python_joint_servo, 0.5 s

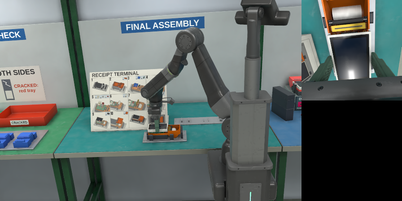R joints -62 37 93 0 50 -27, 336 379 68, 0 -1 -100, -100 2 0, 75. Torso joints 462. Base. Camera -1277 261 840, 93 8 -36, 6 -100 -7
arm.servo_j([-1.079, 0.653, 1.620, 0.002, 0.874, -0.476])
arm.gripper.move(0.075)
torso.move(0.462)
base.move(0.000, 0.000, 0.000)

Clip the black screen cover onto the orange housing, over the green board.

arm.servo_j([-1.080, 0.700, 1.635, 0.002, 0.813, -0.475])
arm.gripper.move(0.065)
